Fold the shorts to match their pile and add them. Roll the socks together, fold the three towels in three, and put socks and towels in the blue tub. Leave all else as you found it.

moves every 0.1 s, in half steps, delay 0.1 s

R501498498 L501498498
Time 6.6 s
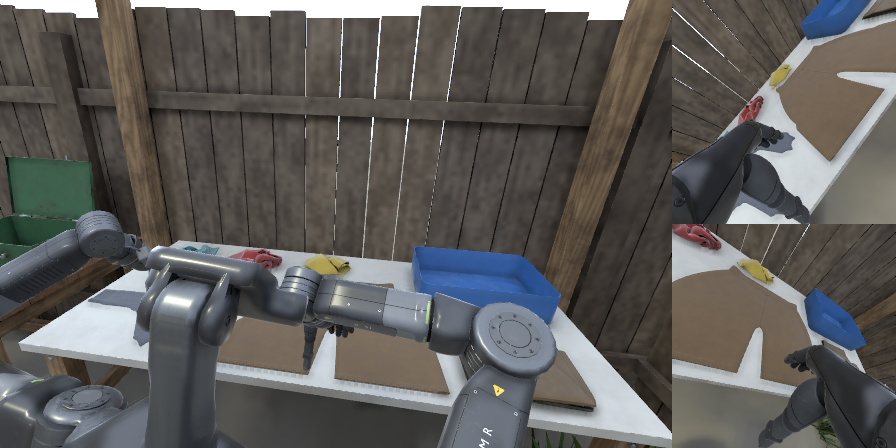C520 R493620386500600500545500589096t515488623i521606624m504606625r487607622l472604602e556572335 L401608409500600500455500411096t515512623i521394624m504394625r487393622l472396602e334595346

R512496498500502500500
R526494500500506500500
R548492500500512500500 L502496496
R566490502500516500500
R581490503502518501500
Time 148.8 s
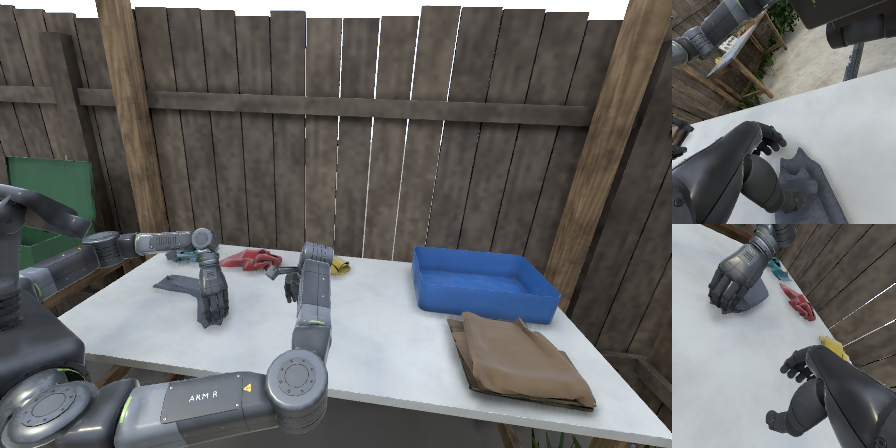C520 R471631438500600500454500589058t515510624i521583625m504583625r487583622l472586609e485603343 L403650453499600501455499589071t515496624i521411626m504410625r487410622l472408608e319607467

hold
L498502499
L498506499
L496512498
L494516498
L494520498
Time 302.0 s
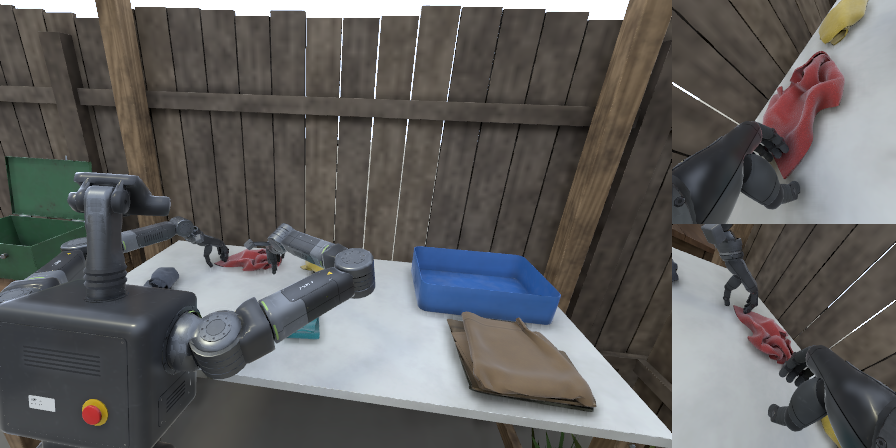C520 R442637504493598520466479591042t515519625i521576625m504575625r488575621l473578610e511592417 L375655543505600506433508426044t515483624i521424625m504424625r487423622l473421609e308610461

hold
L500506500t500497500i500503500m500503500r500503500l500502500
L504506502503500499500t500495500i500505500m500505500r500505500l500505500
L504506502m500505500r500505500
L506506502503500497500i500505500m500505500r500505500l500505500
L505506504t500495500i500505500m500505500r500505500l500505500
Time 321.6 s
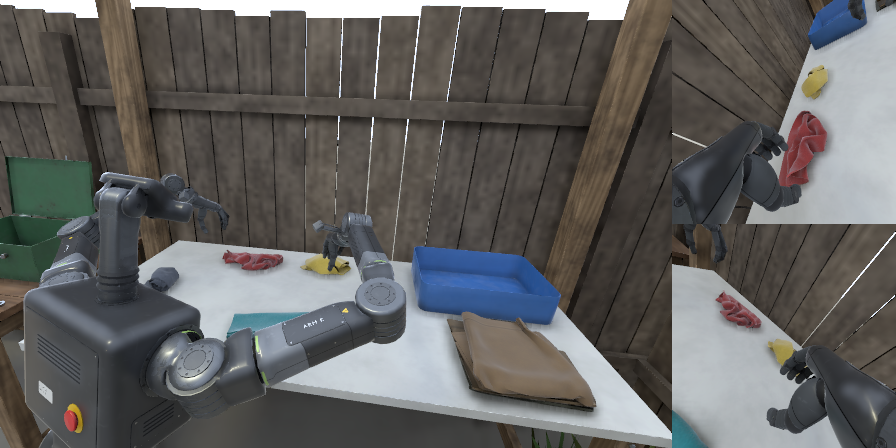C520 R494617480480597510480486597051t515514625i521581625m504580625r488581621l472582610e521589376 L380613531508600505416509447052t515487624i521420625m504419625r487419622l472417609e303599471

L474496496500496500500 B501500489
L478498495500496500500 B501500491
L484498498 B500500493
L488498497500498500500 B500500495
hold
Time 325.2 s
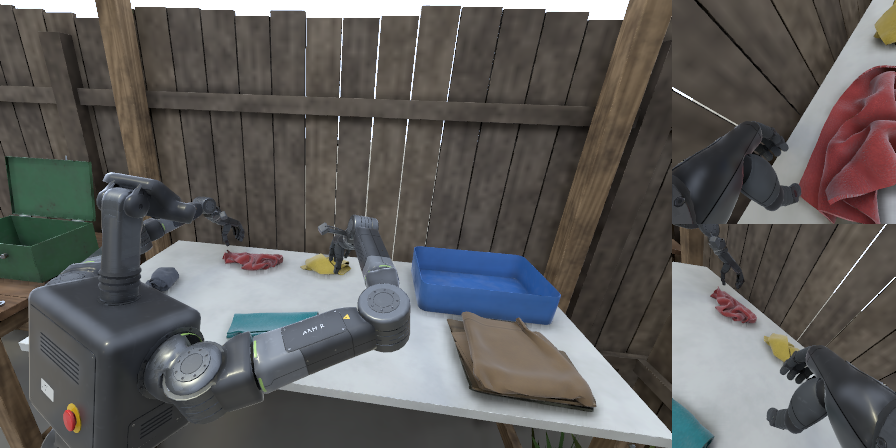C520 R498618477480597511483486597051t515514625i521581625m504580625r488581621l472582610e522589372 L384645572503600503439504421051t515486624i521421625m504420625r487420622l472418609e331607483

L503530497
L500530496
L498528495
L498526495
L500520494
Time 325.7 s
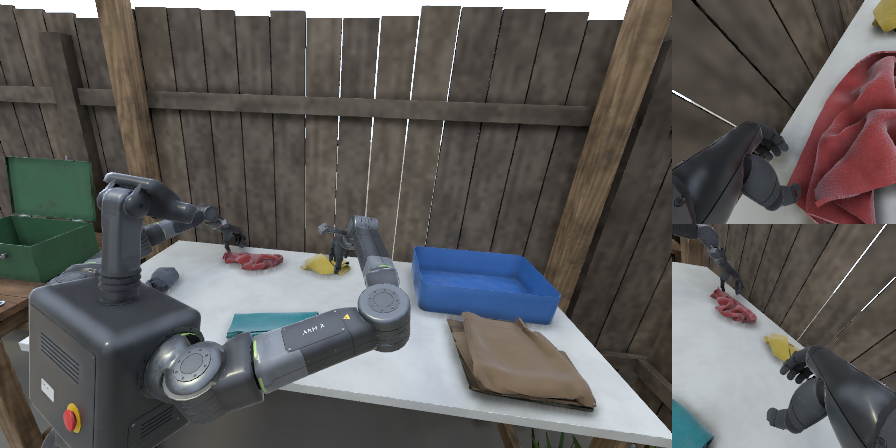C520 R498618477480597511483486597051t515514625i521581625m504580625r488581621l472582610e522589372 L385653572502600503439504421051t515486624i521421625m504420625r487420622l472418609e330610483

L499514493
L498508495
hold
Lt501502501
hold
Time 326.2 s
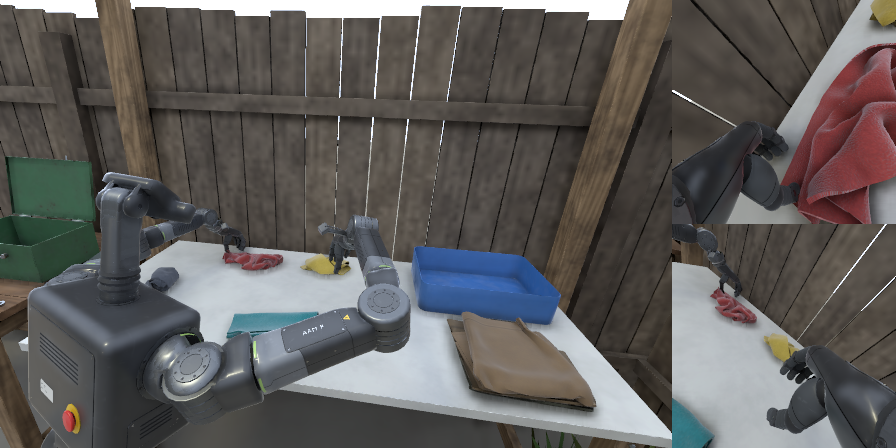C520 R498617476480597511483486597051t515514625i521581625m504580625r488581621l472582610e522589372 L385655571503600504439505421049t514484624i521421625m504420625r487420622l472418609e330612483

hold
L495506496t501496500i500505500m500505500r500505500l500504500
L494508493
L493508491t501496500i500505500m500505500r500506500l500504500
L495506491t501496500i500505500m500505500r500506500l500504500
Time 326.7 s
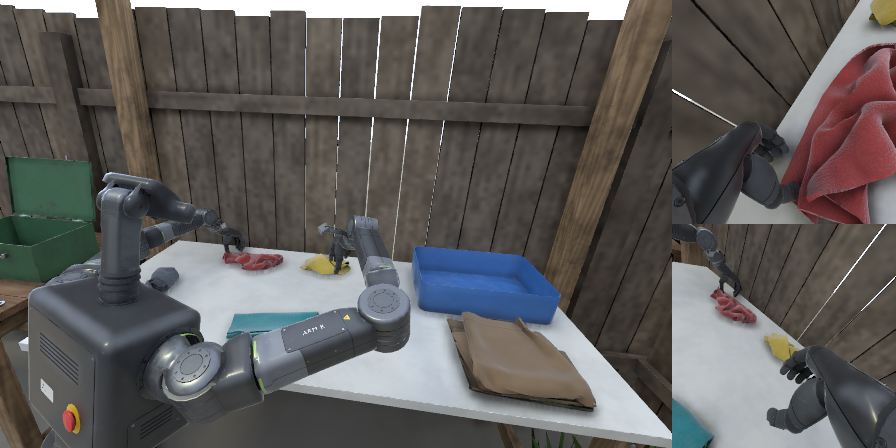C520 R498618476480597511483486597051t515514625i521581625m504580625r488581621l472582610e522589372 L384655570502600503439504421042t514482624i521425625m504425625r487424622l472422609e329612483

L494506493503500499500t501497500i500505500m500505500r500506500l500505500
L494506493t501497500i500505500m500505500r500506500l500505500
L493506491i500505500m500505500r500506500l500505500
L495506491501500498500t501498501i500505500m500505500r500506500l500505500e485498494
L494506493503500497500t501498501i500505500m500505500r500506500l500505500
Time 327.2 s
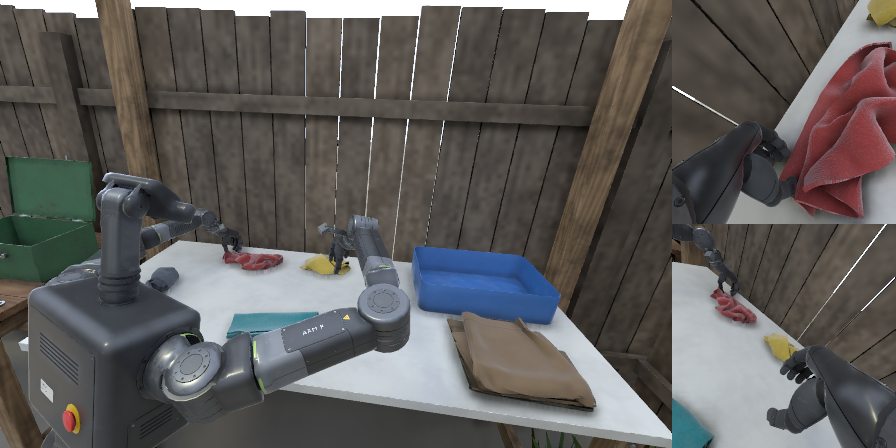C520 R498618476480597511483486597051t515514625i521581625m504580625r488581621l472582610e522589372 L383655569503600505439505421028t515475623i521432625m504432625r487434622l472429609e326612482

L494506493t501499501i500505500m500505500r500506500l500505500
L493506491503500497500t501497501i500505500m500505500r500506500l501506500
L493508491t500497501i500505500m500505500r500506499l501506500
L493508491503500497500t500497500i500505500m500505500r500506499l500506500
L495508491503500497500t501497500i500506500m500505500r500506500l500505500
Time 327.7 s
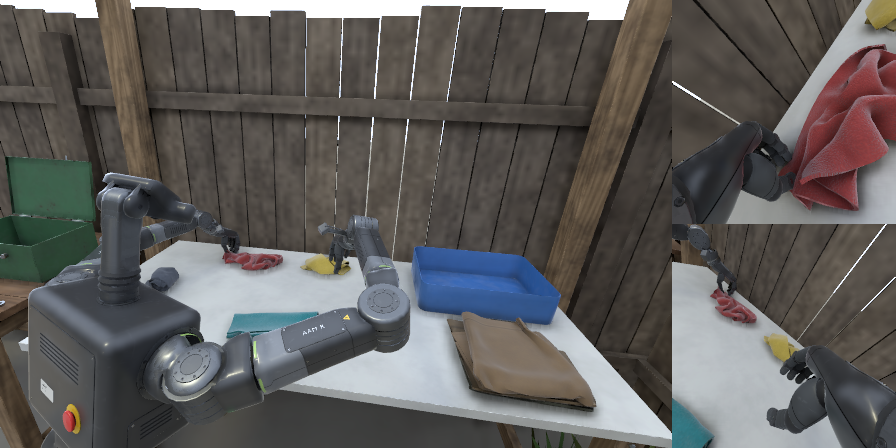C520 R498617476480597511483486597051t515514625i521581625m504580625r488581621l472582610e522589372 L382655568506600507440509421013t514468624i521440626m504441625r487444621l473438609e321612480

L495508491503500497500t501497500i500506500m500505500r500505500l500505500
L494506493503500497500i500506500m500505500r500505500l500506500
L494506493t501498501i500507500m500505500r500506500l500506500
L494506493t500498501i500507499m500505500l500506500
Lt500497501i500507498m500506500l500506500
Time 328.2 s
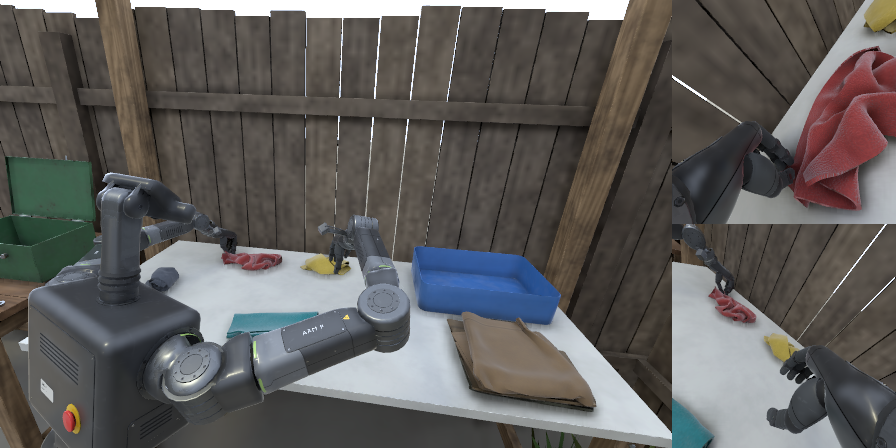C520 R498618476480597511483486597051t515514625i521581625m504580625r488581621l472582610e522589372 L381655566508599510440512421001t515463624i521448626m504447626r487452622l472447610e317612479

L496508494t500496500m500506499
Lt500495500i499504499m500506499
Lt500497500m500503499
Lt501488496i498510496m501506497
Lt503477490i498517493m501510495
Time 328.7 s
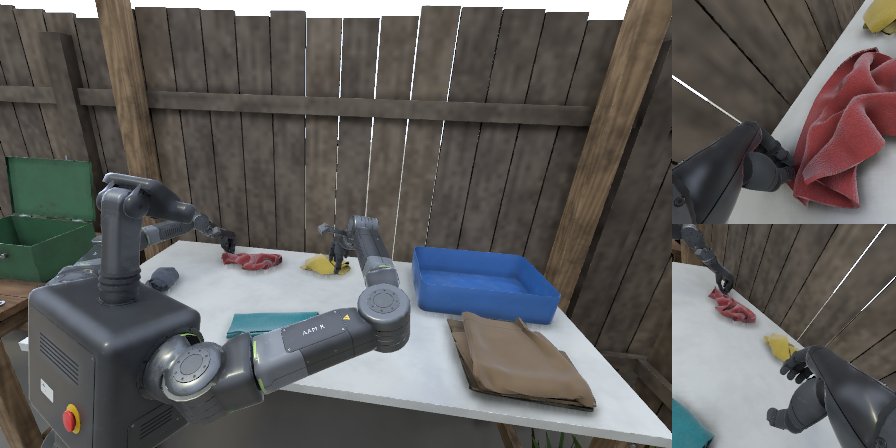C520 R498618476480597511483486597051t515514625i521581625m504580625r488581621l472582610e522589372 L381655566508599510440513421000t515462625i521448626m504449627r487453622l472451610e317612479

Lt504469486i498520491m501512494
Lt504473487
L497506497
Lm502506496
L496504498
L496498498
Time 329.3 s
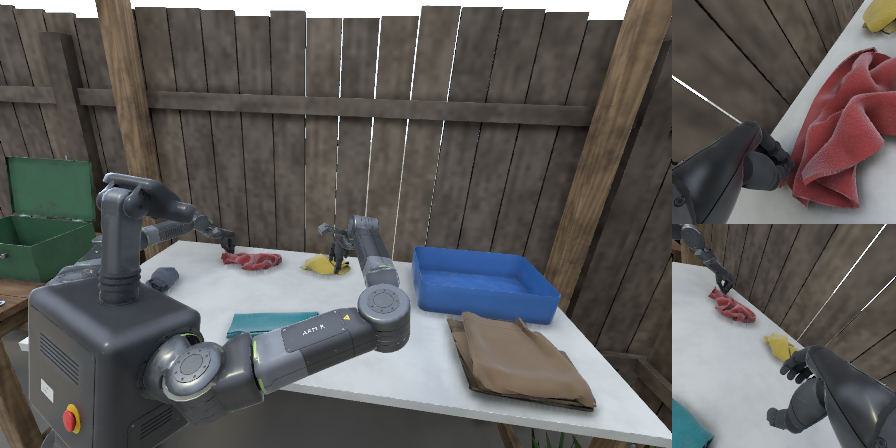C520 R498617476480597511483486597051t515514625i521581625m504580625r488581621l472582610e522589372 L381655566508599510440513421000t512454622i521452625m503454625r487453622l472451610e317613479

L499490497
L499480497
L499472497t506478489
L501466498
L502466496
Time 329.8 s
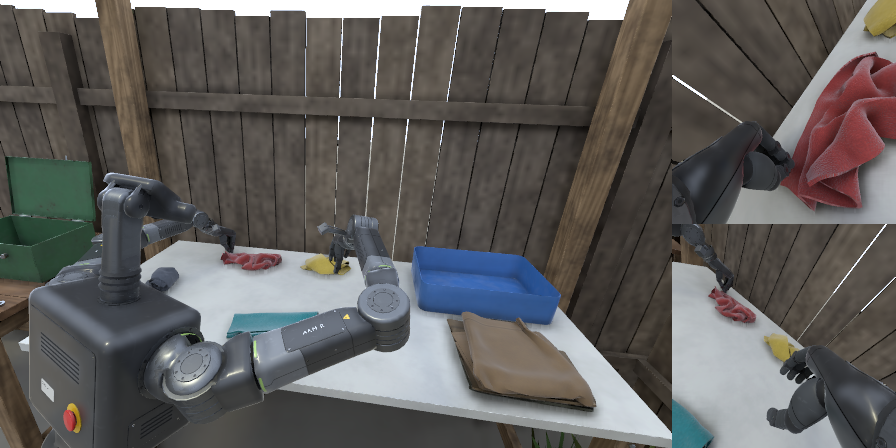C520 R498617477480597511483486597051t515514625i521581625m504580625r488581621l472582610e522589372 L381651566507599509440512421000t512454622i521452625m503454625r487453622l472451610e317611479

L503468497
L501474498
L501478498t504490496i499506497m502500498r500496500l501496500
L501484498
Lt504488495i499508496
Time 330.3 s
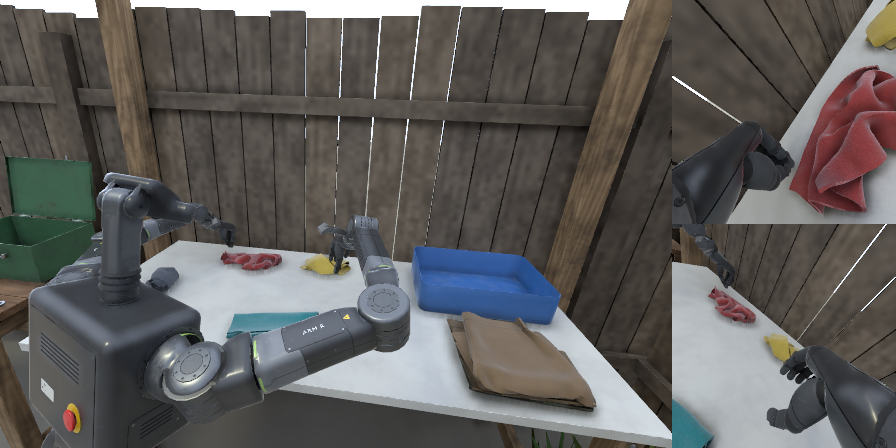C520 R498617477480597511483486597051t515514625i521581625m504580625r488581621l472582610e522589372 L381645566507599510440512421000t513454622i521449626m504451625r487451622l473449609e317609479

Lt503489495i500509496
Lt501499499i500504499m499500500
Lt501503500i500502500m499499501
Lt500503500
Li500502499
L502498496
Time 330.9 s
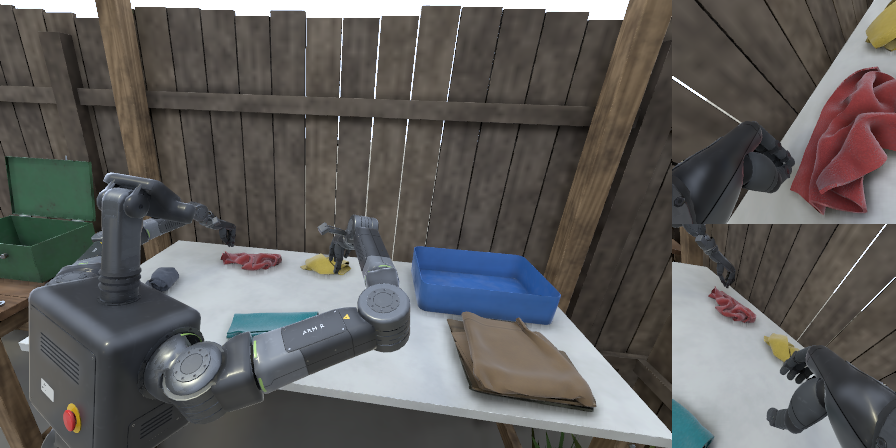C520 R498618477480597511483486597051t515514625i521581625m504580625r488581621l472582610e522589372 L381645566507599510440512421000t513457622i522449626m503450625r487449622l473447610e318609479

hold
L502498496
Li500498501
hold
Lt501499499m500501499
Li501499500r500499500l499499500
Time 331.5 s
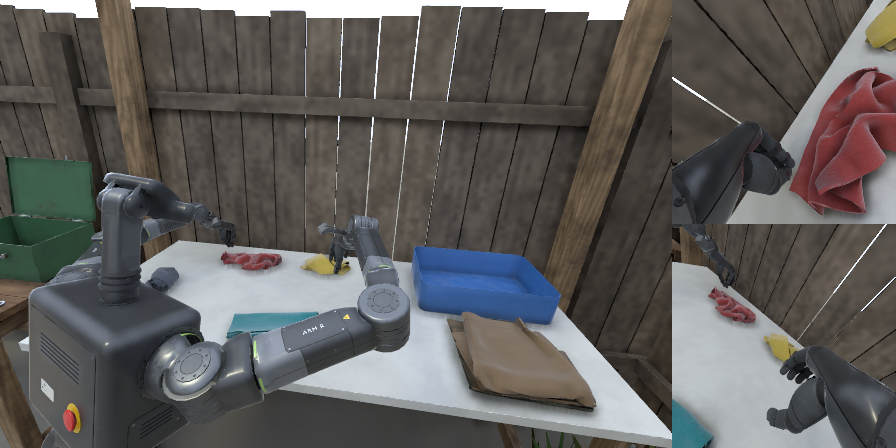C520 R498618477480597511483486597051t515514625i521581625m504580625r488581621l472582610e522589372 L381645566507599510440512421000t513458622i522450625m503449626r487449622l473447610e318609479

L501498498500498500500t501507501i501489503m500493501r500492501l498492501
L500498500499496502500t501521502i502475503m499478502r500480501l497481502
L504498502497494501500t501529502i501470502m500472501r499470500l500474500
L503496503497494503500t501524500i500476498m501480499r501477499l501479499
L505498504497492503500t501514500i498486497m501487499r501488499
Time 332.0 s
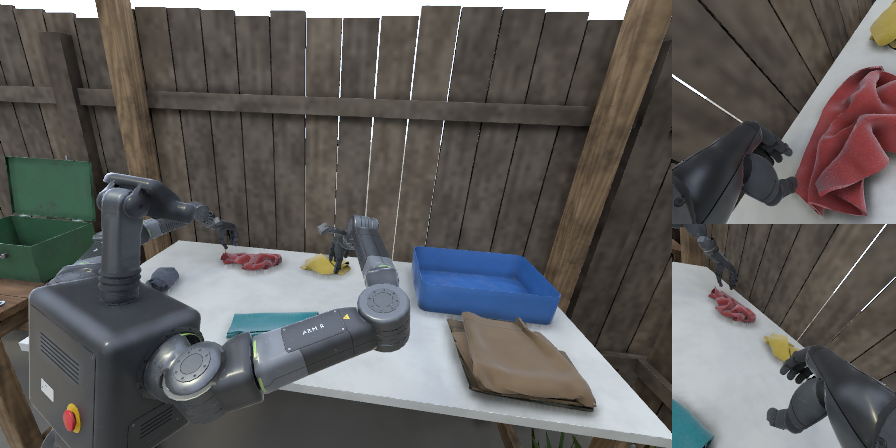C520 R498618477480597511483486597051t515514625i521581625m504580625r488581621l472582610e522589372 L382645566507599508442511419039t514481624i523427629m503427627r487425623l471425611e318609480

L505498504497492503500i498493498m501494499r501496499l501493499
L502498505497490503500t500501500
L504498506497490503500
L505498504495492502500t500499500i500501499
L503500503495492502500
